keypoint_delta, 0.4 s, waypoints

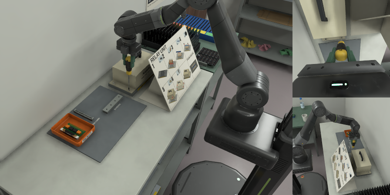R -48 736 1042, 0 100 -1, 85 -1 -52, 31. Base. Camera 934, 4 68 74, 100 -5 0

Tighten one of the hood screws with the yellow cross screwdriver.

R499500499506500461497500540 B500500500
